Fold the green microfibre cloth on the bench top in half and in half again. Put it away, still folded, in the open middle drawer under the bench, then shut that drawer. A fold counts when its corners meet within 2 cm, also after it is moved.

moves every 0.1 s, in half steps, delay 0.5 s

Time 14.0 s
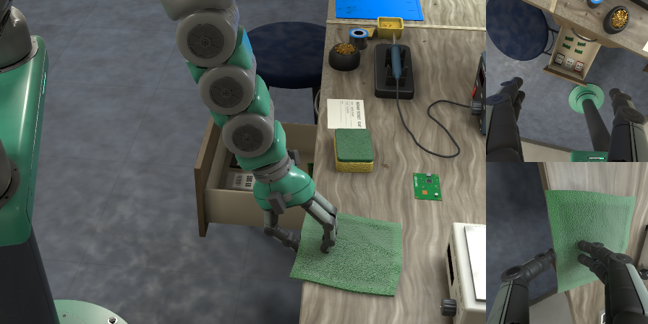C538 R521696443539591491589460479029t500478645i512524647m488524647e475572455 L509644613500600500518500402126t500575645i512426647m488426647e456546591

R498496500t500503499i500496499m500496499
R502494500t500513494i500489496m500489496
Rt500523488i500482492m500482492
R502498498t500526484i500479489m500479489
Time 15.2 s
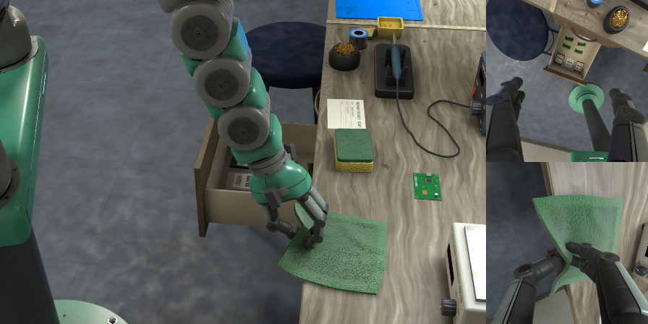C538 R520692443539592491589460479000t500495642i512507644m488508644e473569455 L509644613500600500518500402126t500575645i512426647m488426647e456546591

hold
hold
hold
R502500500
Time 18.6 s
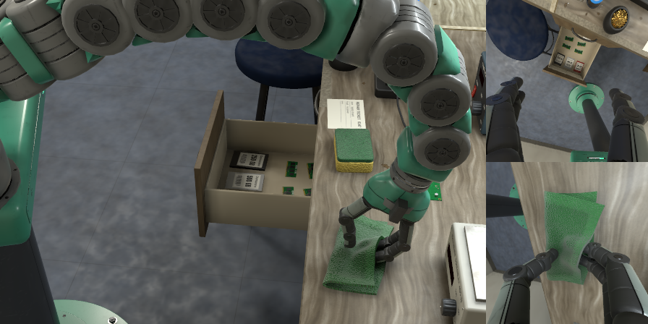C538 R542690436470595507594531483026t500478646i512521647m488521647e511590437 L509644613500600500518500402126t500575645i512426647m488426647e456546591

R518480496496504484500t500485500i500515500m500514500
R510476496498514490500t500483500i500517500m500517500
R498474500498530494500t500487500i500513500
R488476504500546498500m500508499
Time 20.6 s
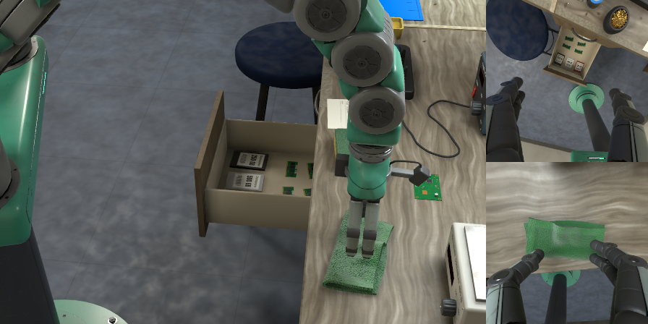C538 R539682437500600500479500402070t500456646i512543647m488543646e493570444 L509644613500600500518500402126t500575645i512426647m488426647e456546591

R500502496502502500500t500510500i500490500m500489500
R502504494502502500500t500511500i500488500m500488500
R504506494504502500500t500512500i500488500m500488500
R504506494504502498500t500513500i500488500m500488500
R502506494504504498500t500505499i500497499m500497500
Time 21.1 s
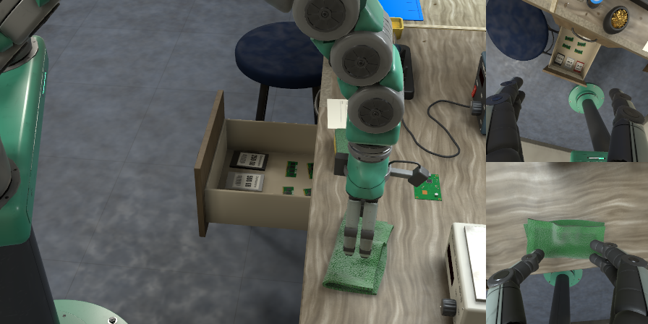C538 R539682437500600500477500403070t500456646i512543647m488543646e493570445 L509644613500600500518500402126t500575645i512426647m488426647e456546591

R502506492t500514495i500489497m500489497
R502506492504502500500t500504500i500496500m500496500
R504506492504504498500t500508498i500494499m500494499
R504506492504504498500t500516495i500488497m500488497
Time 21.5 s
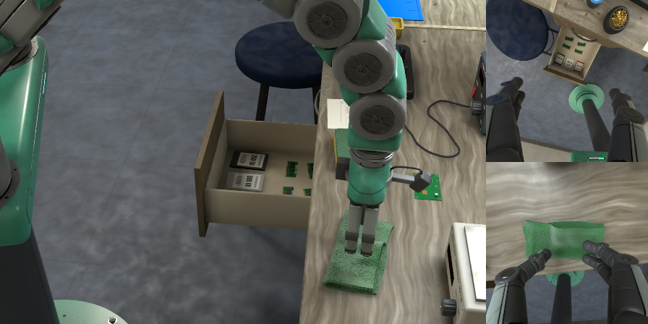C538 R540683436500600503475503403044t500469646i512530647m488530647e494570442 L509644613500600500518500402126t500575645i512426647m488426647e456546591

R502506492t500497501i500501501m500501501
R502506494504502500500i500504502
R502506494504504498500
R504506492504504498500
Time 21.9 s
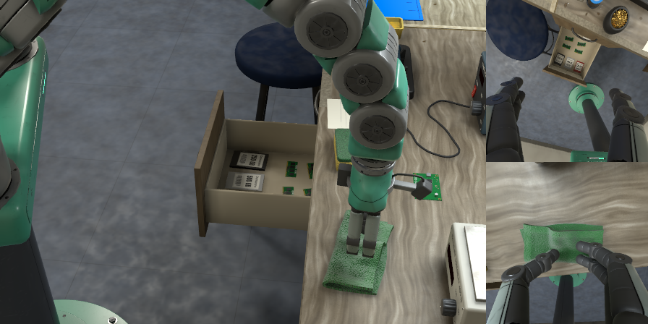C538 R541685434501600505473506404025t500480644i512521646m488521646e494571439 L509644613500600500518500402126t500575645i512426647m488426647e456546591

R502508494
R502512496502502500500
R502516498
R500520498
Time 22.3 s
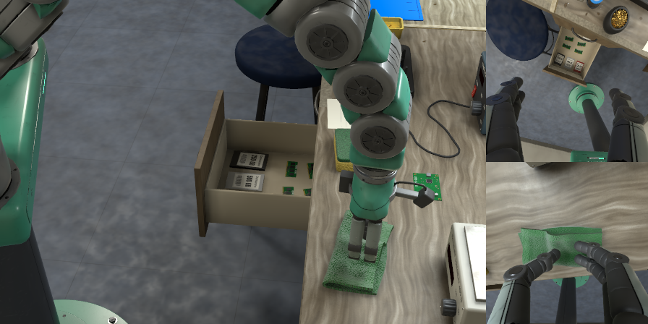C538 R541686433502600508471508405023t500480645i512520646m488520646e495572436 L509644613500600500518500402126t500575645i512426647m488426647e456546591

R500518500
R500514500t500497500i500503500m500503500
R500506502
R502502506498500500500i500503500m500503500
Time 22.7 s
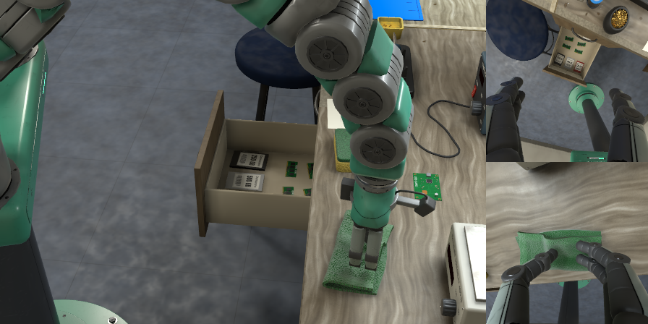C538 R542688431503599510469510405027t500477645i512521647m488521647e495574433 L509644613500600500518500402126t500575645i512426647m488426647e456546591

R502502506t500497500i500506500m500505500
R502502506498500500500m500505500
R502500506498500500500t500495500i500508500m500508500
R502500506498500502500t500497500i500506500m500506500
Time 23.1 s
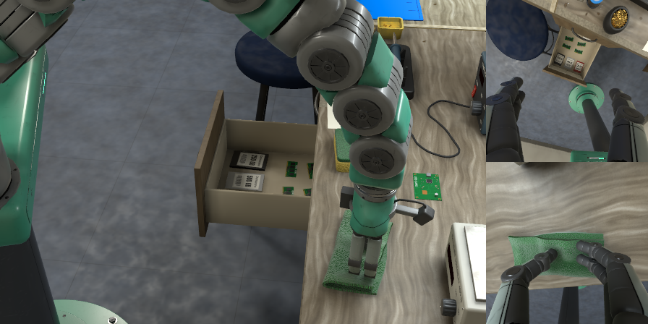C538 R542692431503599510469510405029t500476645i512522647m488522646e496577433 L509644613500600500518500402126t500575645i512426647m488426647e456546591

R502502506498500502500t500495500i500509500m500509500
R502502506
R502500506498500500500t500494500i500509500m500509500
R502500506t500496500i500507500
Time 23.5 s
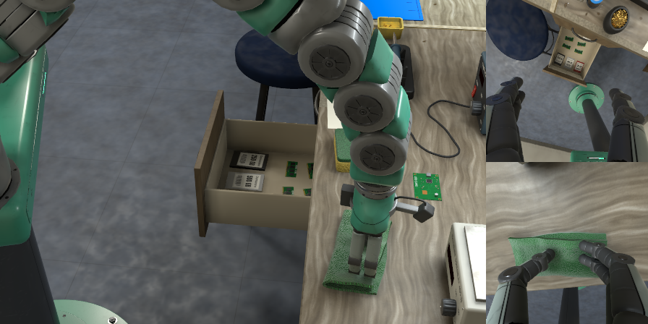C538 R542692433503600508469509405037t500473645i512527646m488527646e497577434 L509644613500600500518500402126t500575645i512426647m488426647e456546591

R502500506t500494500i500509500m500509500
R504502506500500500500i500507500
R504502506t500495500i500508500m500508500
R502500506t500495500i500506500m500506500
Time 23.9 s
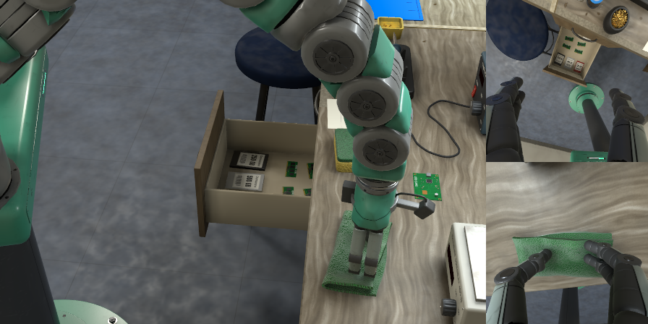C538 R543692434502600506469507405052t500467645i512535646m488535646e497577437 L509644613500600500518500402126t500575645i512426647m488426647e456546591

R502500506498500500500t500495500i500506500m500506500
R502502506
Ri500502500m500502500
Ri500500501m500500501
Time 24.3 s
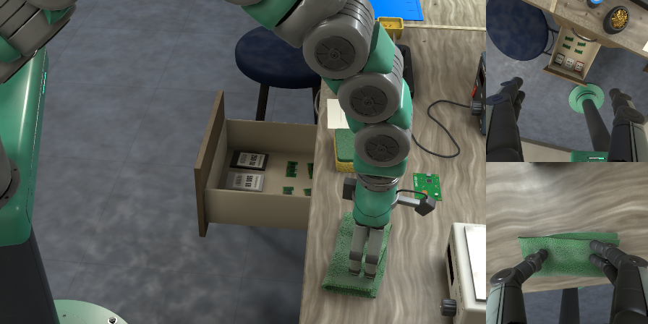C538 R543692435502600506469506405064t500462645i512543646m488543646e498577438 L509644613500600500518500402126t500575645i512426647m488426647e456546591

Ri500499501m500499501
Ri500498500m500498500
Ri500497500m500497500
R500502502498500502500i500496500m500496500
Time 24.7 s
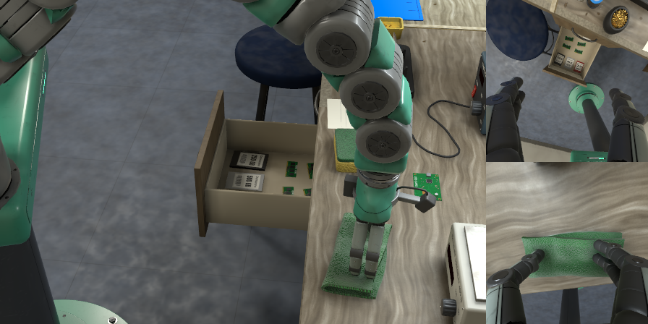C538 R544692436502600505469505405075t500457645i512548646m488548646e498577440 L509644613500600500518500402126t500575645i512426647m488426647e456546591

R500504502496498502500i500496500
R500506502496496502500i500496500m500496500
R500506502496492502500t500504500
R500504502496478500500t500510499i500494500m500494500
R498504500498464500500t500511499i500492500m500492500
R496504500500448500500m500494500
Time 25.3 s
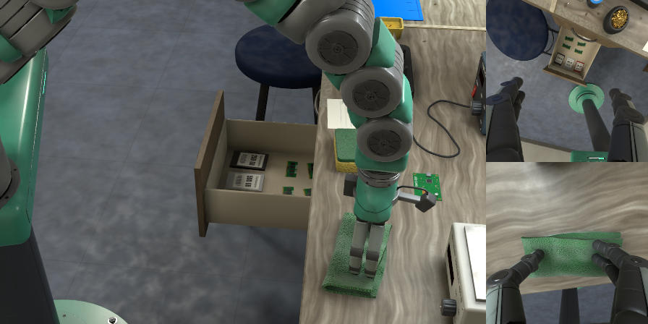C538 R544692437501600503469503405072t500456645i512546646m488546647e498578441 L509644613500600500518500402126t500575645i512426647m488426647e456546591

R496504502500436500500t500504500i500495500m500495500
R496502500500428500500i500496500m500496500
R496502500502424500500
R496502500502424500500
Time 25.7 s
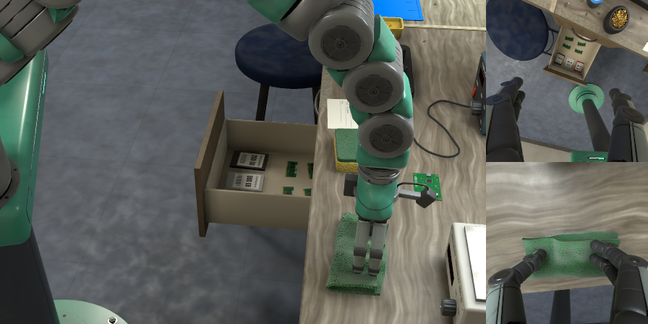C538 R543692437500600500481500402063t500462645i512542646m488542646e499578443 L509644613500600500518500402126t500575645i512426647m488426647e456546591

R496502500500424500500i500498500
R496504502500424500500
R494504500500424500500
R494502500500424500500
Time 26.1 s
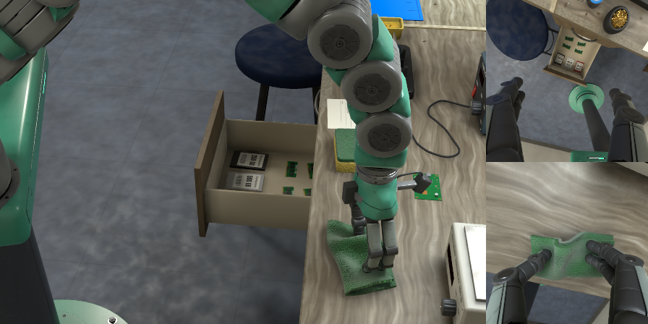C538 R543692437500600500528500404051t500468645i512536646m488535646e499578443 L509644613500600500518500402126t500575645i512426647m488426647e456546591

R494502500500426500500t500500501
R496502502500434500500
R496502502500444500500
R496494502500460500500
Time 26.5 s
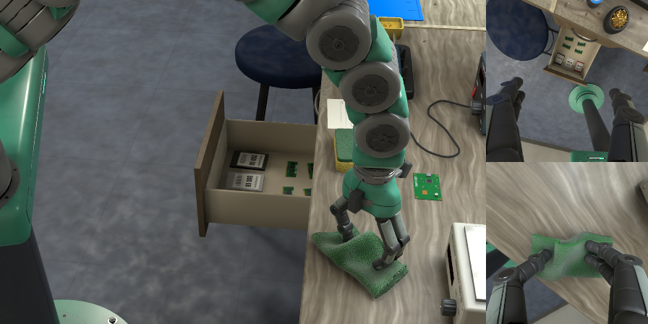C538 R542693437500600500575500433049t500468645i512535646m488534646e498577442 L509644613500600500518500402126t500575645i512426647m488426647e456546591

R494486500500476498500t500502500i500498500m500499500
R486480498500490490500t500505499i500496500m500496500
R476478500498500482500t500506499i500495500m500495500
R462484499496504472500t500497500i500499500m500499500
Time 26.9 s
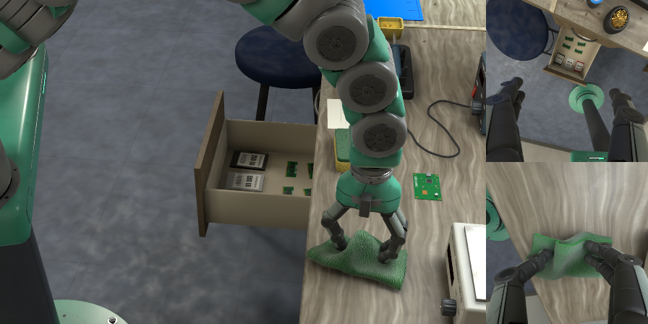C538 R541692437500600500597500478049t500468645i512534646m488534646e497577440 L509644613500600500518500402126t500575645i512426647m488426647e456546591

R454492499497504466500
R468498499498504476500
R490498498
R498500498500500500500
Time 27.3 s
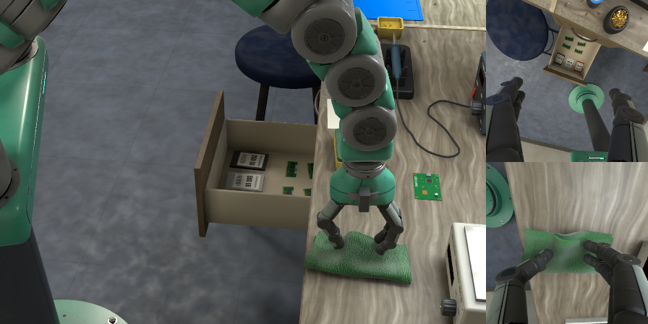C538 R539689437506600500600494492044t500471645i512532646m488532646e494573440 L509644613500600500518500402126t500575645i512426647m488426647e456546591

R498502500
hold
hold
R478502500498502482500
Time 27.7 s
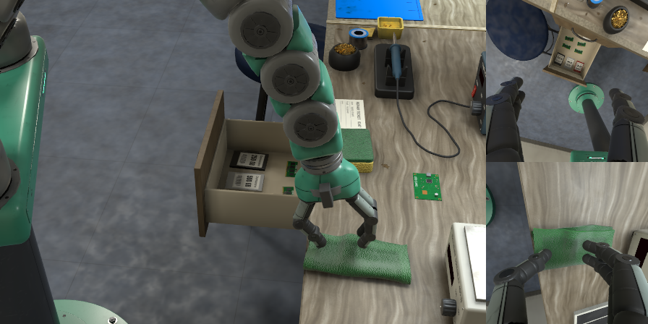C538 R532687437525597497596475490047t500468645i512531646m488532646e481567441 L509644613500600500518500402126t500575645i512426647m488426647e456546591

R456504499497504466500
R452500497497506462500
R464500497497504470500
R476502500498502482500
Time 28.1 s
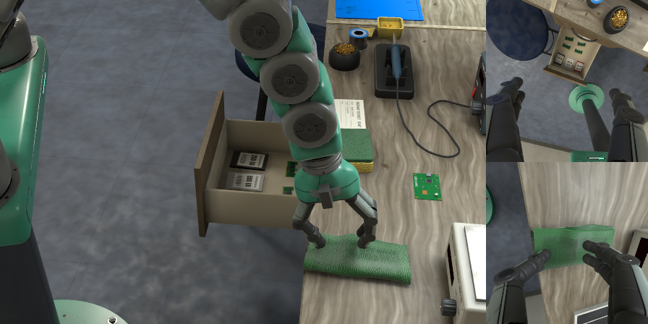C538 R532687437524597497596476490047t500467645i512532646m488532646e481567441 L509644613500600500518500402126t500575645i512426647m488426647e456546591

hold
R498498500500500498500
hold
hold
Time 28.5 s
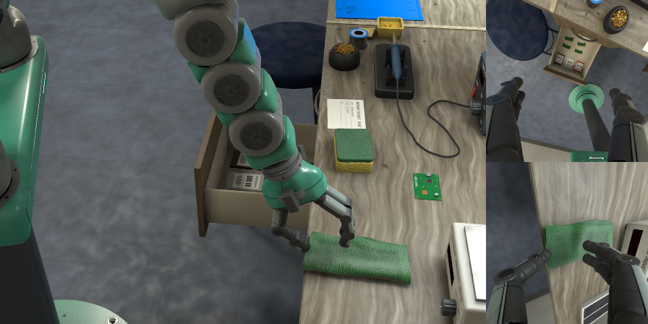C538 R525688436545589494588455488048t500467645i512532646m488532646e472566444 L509644613500600500518500402126t500575645i512426647m488426647e456546591

R500512502m500499500
R500522504
R500532504
R498536502
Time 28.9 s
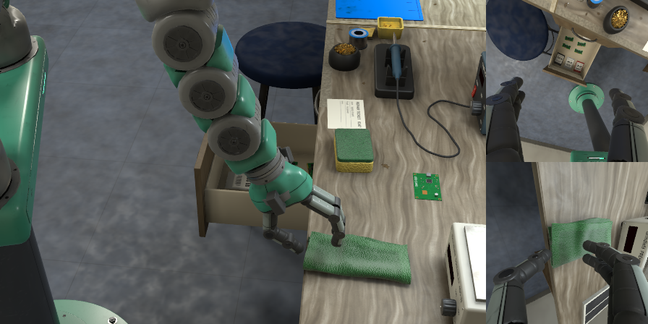C538 R523688436549587493586450488048t500467645i512532646m488532646e470567445 L509644613500600500518500402126t500575645i512426647m488426647e456546591

R498530502
R498520500t500502500i500498500m500498500
R498508500t500504500i500497500
R496500500t500512498i500491499m500491499
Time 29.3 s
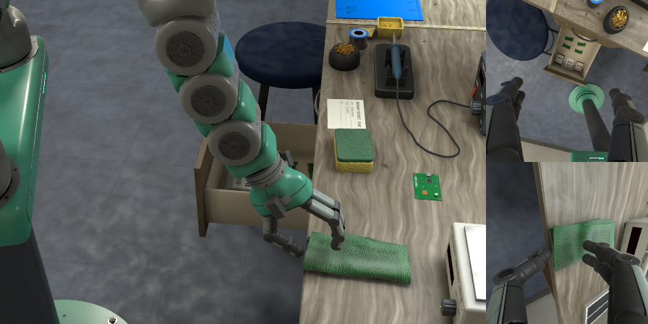C538 R523691437550587493586450488047t500467645i512532646m488531646e471569446 L509644613500600500518500402126t500575645i512426647m488426647e456546591

R496498502t500503500i500496500m500496500
R496498502t500503500i500497500m500497500
R496498500t500512497i500490498m500490498
R496498500t500517495i500486497m500487497
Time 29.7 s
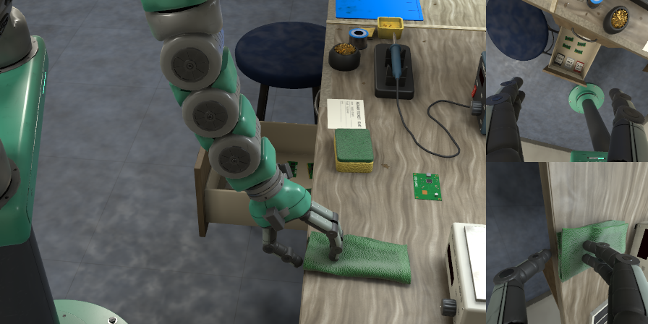C538 R522696437549587493586450488046t500468645i512531646m488531646e474574446 L509644613500600500518500402126t500575645i512426647m488426647e456546591

R494496500t500499502i500500501m500500501
R496496500t500494503i500499502m500499502
R498498500t500493502i500499502m500498502
R496498502t500506498i500496499m500496499
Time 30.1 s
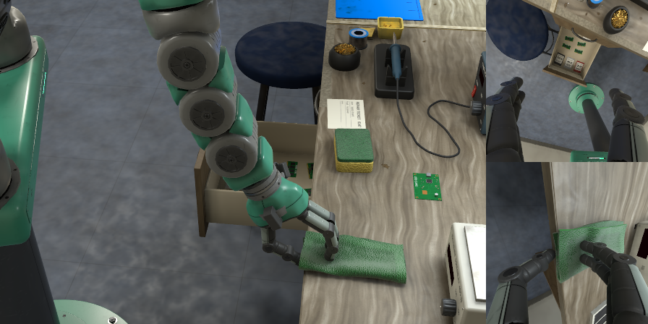C538 R521696437549587493586450488035t500475645i512527646m488527646e474574446 L509644613500600500518500402126t500575645i512426647m488426647e456546591

R494498502t500510497i500495498m500495498
R496498500t500510498i500495498m500495498
R496498500t500506499i500495499m500496499
R496496502t500505499i500495499m500495499
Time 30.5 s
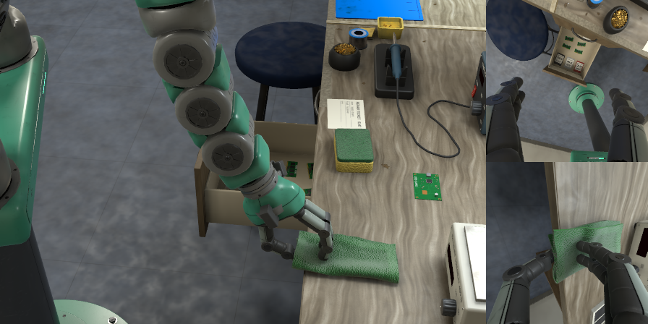C538 R520695437549587493586450488027t500477646i512522647m488522647e473573446 L509644613500600500518500402126t500575645i512426647m488426647e456546591

R494496502t500505499i500495499m500495499
R496494500t500506498i500495499m500495499
R500494500t500506498i500495499m500495499
R502494500t500506498i500494499m500494499
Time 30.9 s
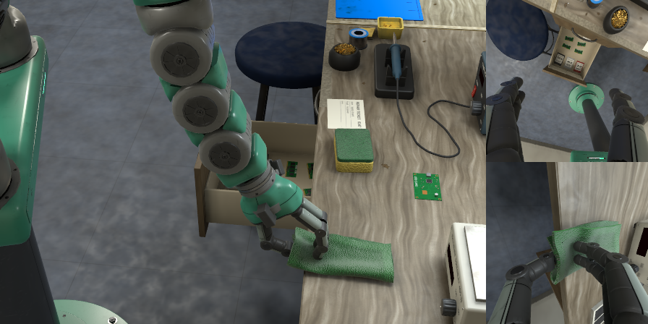C538 R519695437549587493586450488014t500486643i512517645m488517645e472572446 L509644613500600500518500402126t500575645i512426647m488426647e456546591

R502496500t500506498i500494498m500494498
Rt500507498i500493498m500493498
R504494500t500508497i500492498m500493498
R506488498500500504500t500509496i500491497m500492497
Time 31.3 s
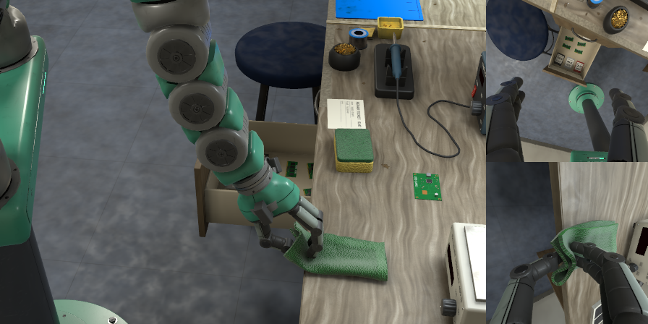C538 R518693438549587493586450488003t500492642i512512644m488512644e471571447 L509644613500600500518500402126t500575645i512426647m488426647e456546591

R514482498502500514500t500511495i500490496m500491496
R522480498504500526500t500512495i500490496m500490496
R528480496505500536500t500512494i500489496
R532482495505500542500t500513493i500488495m500489495
